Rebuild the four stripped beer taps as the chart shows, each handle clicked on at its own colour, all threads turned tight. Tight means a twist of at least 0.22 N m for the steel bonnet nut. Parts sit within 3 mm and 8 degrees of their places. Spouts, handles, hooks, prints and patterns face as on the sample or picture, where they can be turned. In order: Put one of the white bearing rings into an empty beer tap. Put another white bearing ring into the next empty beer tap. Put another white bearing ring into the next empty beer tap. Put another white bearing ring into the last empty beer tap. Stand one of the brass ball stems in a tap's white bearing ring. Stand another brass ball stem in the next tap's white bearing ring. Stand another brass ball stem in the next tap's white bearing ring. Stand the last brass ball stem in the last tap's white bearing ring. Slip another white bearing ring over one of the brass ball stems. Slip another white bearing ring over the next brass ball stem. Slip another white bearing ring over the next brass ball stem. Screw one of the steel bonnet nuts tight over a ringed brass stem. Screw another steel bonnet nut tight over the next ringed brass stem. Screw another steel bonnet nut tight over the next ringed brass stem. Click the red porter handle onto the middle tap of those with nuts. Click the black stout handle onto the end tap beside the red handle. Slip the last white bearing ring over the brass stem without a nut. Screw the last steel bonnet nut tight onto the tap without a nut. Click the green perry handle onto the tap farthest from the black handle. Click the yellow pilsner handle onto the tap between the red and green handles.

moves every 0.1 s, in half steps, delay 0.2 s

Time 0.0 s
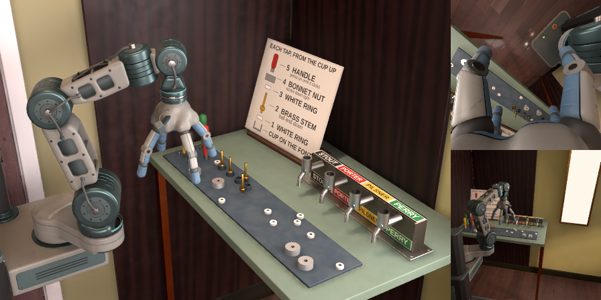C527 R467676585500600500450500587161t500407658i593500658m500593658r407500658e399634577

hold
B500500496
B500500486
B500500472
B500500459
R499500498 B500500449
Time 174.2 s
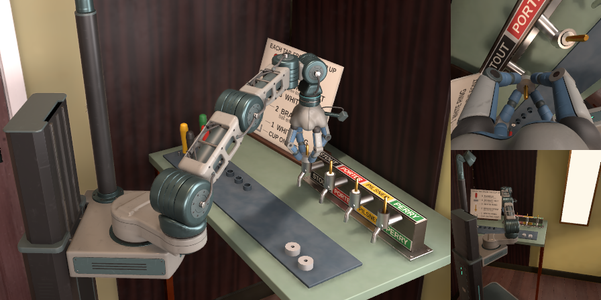C527 R554712658500600500407500463034t500474657i527500657m500527657r474500657e504656610

hold
R500500500i502500500r498500500
Rt500499500m500501500r498500500
R500500500500476500500t500498501i502500501m500502501
R500500500500432500500r498500500e501500504
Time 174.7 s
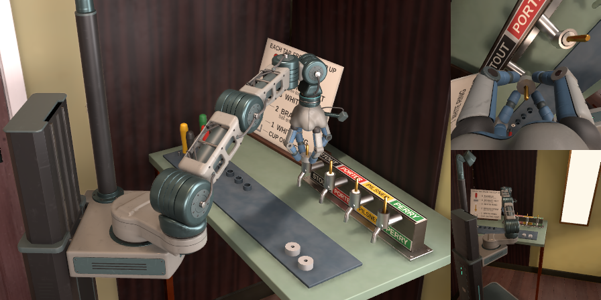C527 R554712658500600500407500462040t500471656i530500657m500530656r470500657e504656610

R500500500500402500500
R501500502500392500500t500499500i501500500
R500500497500392500500
R500500497500392500500
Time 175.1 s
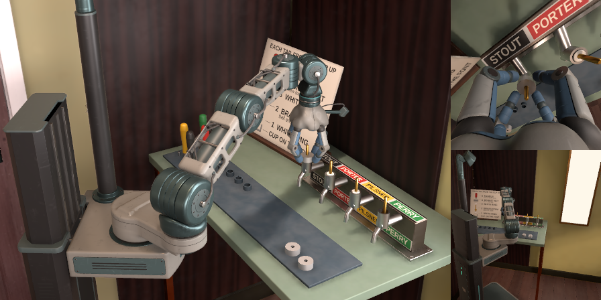C527 R554712658500600500439500420044t500469657i532500658m500531657r468500657e505656610

R500500500500392500500
R500498500501392502500
R502498499501394502500
R502500499502394499500e502510493
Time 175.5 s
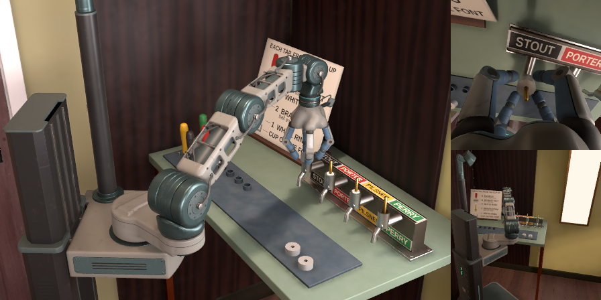C527 R554712658500600499507499400044t500468657i532500658m500531657r468500657e505654607

R501498502502392499500
R498498501500392500500
R502502499498392501500
R502502499500392500500e500494497
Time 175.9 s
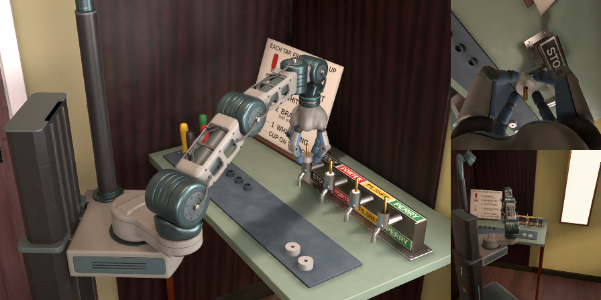C527 R554712658500600500583500445044t500468657i532500658m500531657r468500657e507657604

R498502501500392500500e482494512
R497500500500392500500
R498500501500392500500
R502500499500392500500e495500507
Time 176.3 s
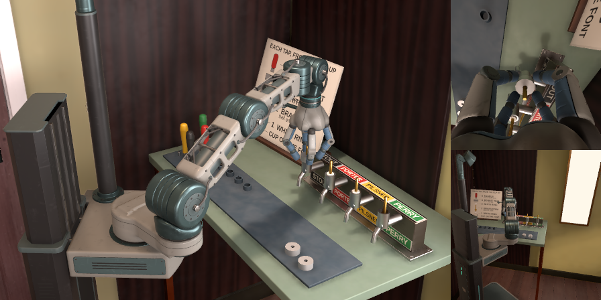C527 R554712658500600500597500523044t500468657i532500658m500531657r468500657e506656605

R500500500500392500500
R497500503500392500500e495502504
R502500499500394500500
R498500501500392500500e495502509
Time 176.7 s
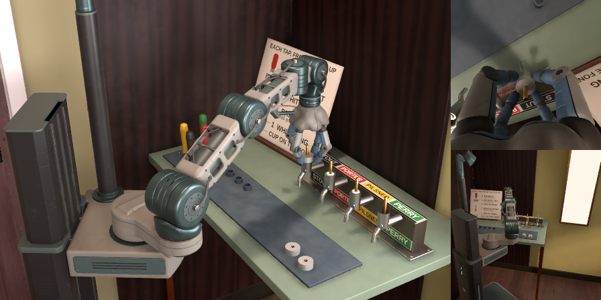C527 R554713658500600500558500581044t500468657i532500658m500531657r468500657e506656605

R500500500500392500500
R498502501500392500500
R500500497500392500500e499490496
R499498498500392500500
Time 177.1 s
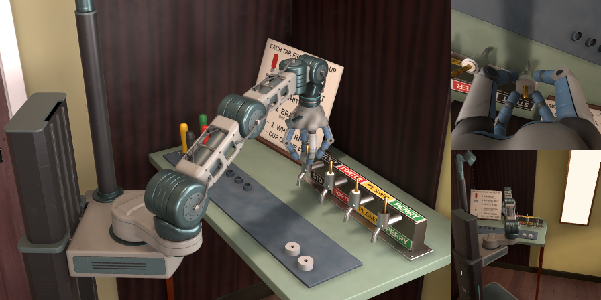C527 R554713658500600500471500596044t500468657i532500658m500531657r468500657e506656605

R497500503500392500500e498502501
R502500499500392500500
R500500500500392500500e495506507
R502500499500392500500
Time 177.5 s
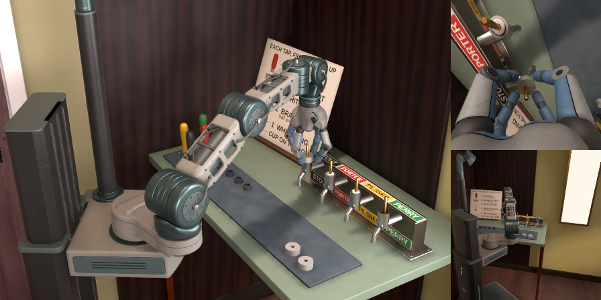C527 R554713658500600500410500545044t500468657i532500658m500531657r468500657e507656604

R497500503500392500500
R500500500500392500500
R500502500500392500500
R500502500500394500500e530496499
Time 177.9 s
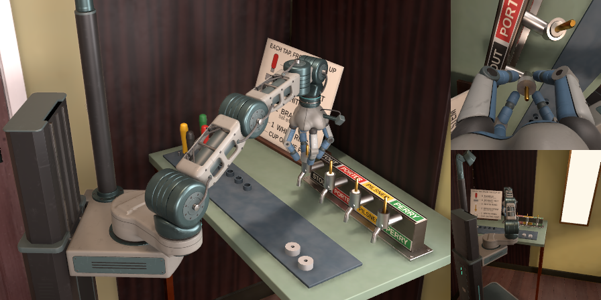C527 R554713658500600500406500465044t500468657i532500658m500531657r468500657e508657604

R499502498501418502500
R500502497501460502500
hold
R500498500
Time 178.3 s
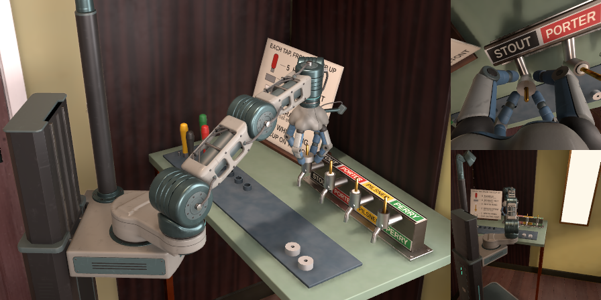C527 R554713658500600500446500416044t500468657i532500658m500531657r468500657e512657604

hold
hold
Rt500504500i495500500m500495500r504500500
hold
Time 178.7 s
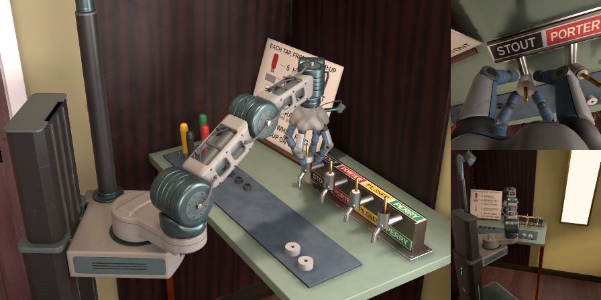C527 R554713658500600500450500414044t500468657i532500658m500531657r468500657e513657604

Rt500504500i495500500
Rt500504500i495500500m500501500r504500500
Rt500504500i496500500m500501500r504500500
Rt500501500i498500499m500498499r501500500
Rt500503498i492500496m500491497r507500497
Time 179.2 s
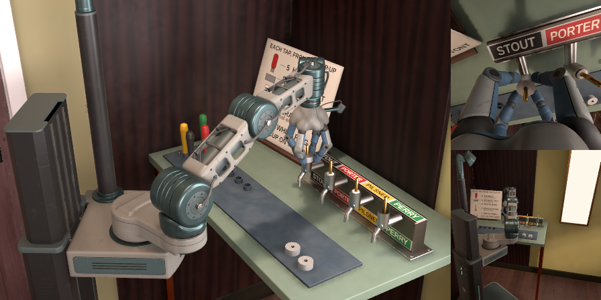C527 R554713658500600500450500414037t500473657i527500658m500529658r472500657e513657604

R500502500t500507496i485500493m500484494r513500494
Rt500510495i482500492m500482493r517500492
Rt500509496r516500493
Rm500484493
hold
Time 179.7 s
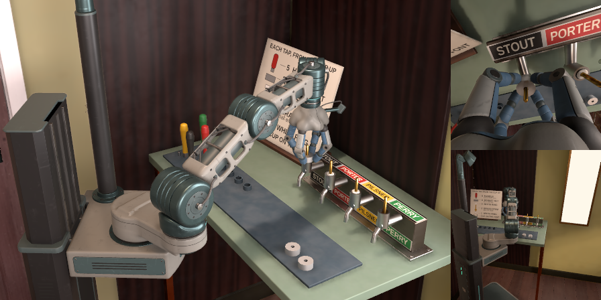C527 R554713658500600500449500414033t500475656i526500657m500527657r473500657e513657604

R500498500500524500500
R500498500500568500500i484500493
R500500500500598500500
R498500501500606500500
R498500501500608500500
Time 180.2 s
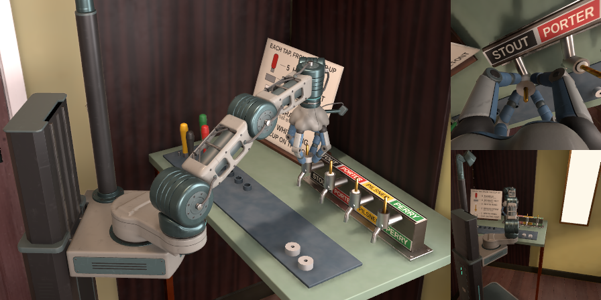C527 R554713658500600500424500435033t500475656i526500657m500527657r474500657e511656603

R500500503499608498500
R500498503499608498500
R500498503502608499500
R500500503502608499500
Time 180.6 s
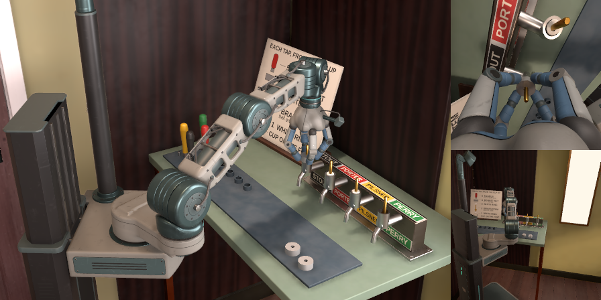C527 R554713658500600500400500501033t500475656i526500657m500527657r474500657e508656604

R500498503500606500500
R501498502500606500500
R501500502500608500500
R501500502500608500500
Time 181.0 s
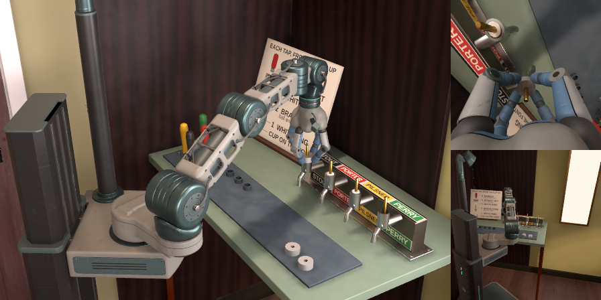C527 R554713658500600500432500573033t500475656i526500657m500527657r474500657e506657605

R501500502499608498500t500508497i483499492r515499493e506474488
R501500502499608498500i483499493r515499494
R501498502502614499500i484499493m500485494r515499494
R501498502502612499500i484499493r515499494
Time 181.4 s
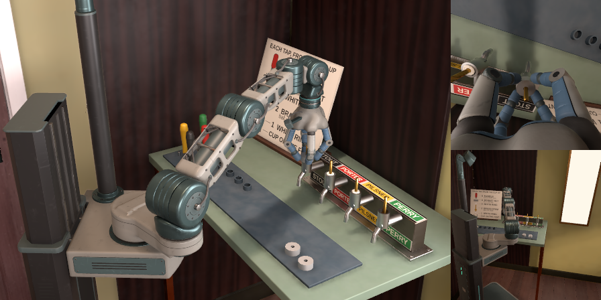C527 R554713658500600499504501600033t500474656i526500657m500526657r474500657e505656606

R501500502500608500500i484498493r515498493
R501500502500608500500i484498493r515498493e507490489
R501500502500608500500i484498493r515498493
R500498500502614499500i484498493r515498493
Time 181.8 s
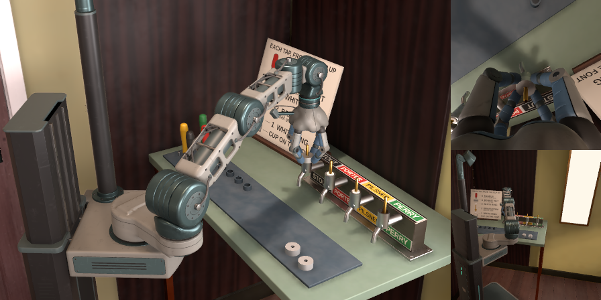C527 R554713658500600500577500564033t500474656i526500657m500526657r474500657e505657608

R503500500500612500500i484498492r515498493
R501500502500608500500i484498493r515498493e510482487
R500500500500608500500i484498493r515498493
R500498500502616499500i485498493r516498493
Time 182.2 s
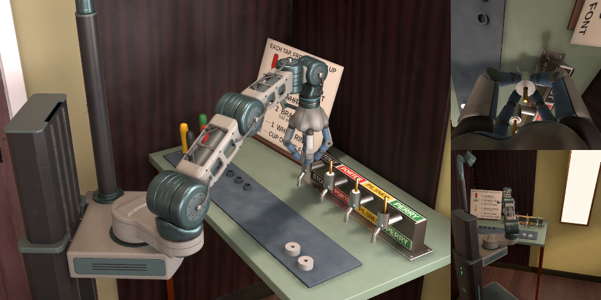C527 R554713658500600500599500487033t500474656i525500657m500526657r474500657e505657607

R500498500502612499500i484497493r516497493
R500500500502608499500i484497493r516497493e506464485
R500500500500606500500i484497493r516497493
R500500500501612502500i484497493r516497493
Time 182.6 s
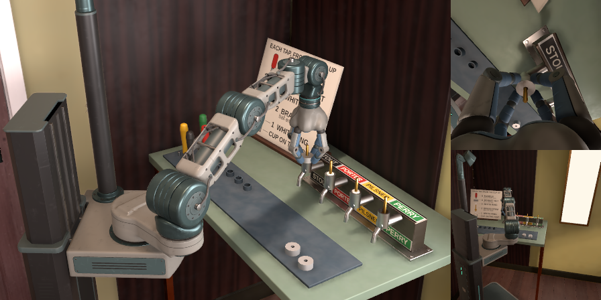C527 R554713658500600500558500419033t500474656i525500657m500526657r473500657e505656606

R500498500503610500500i484497493r516497493
R500498500502592499500i484497493r516497493
R500500500500564500500i484497493r516497493
R501498502500544500500i484497493r516497493
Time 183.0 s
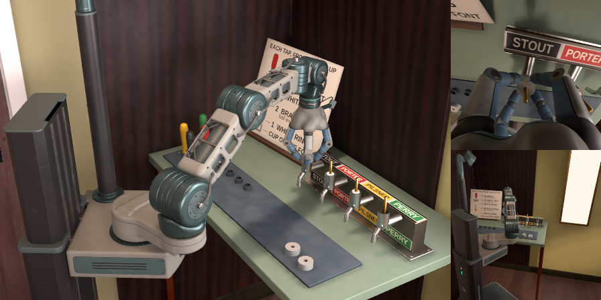C527 R554713658500600500481500402033t500474656i525500657m500526657r474500657e506651604

R501498502500536500500i484497493r516497493
R501498502500534500500t500509496i484497493r516497493
R500500500500536500500i484497493r516497493
R501500502502552499500i484497493r516497493
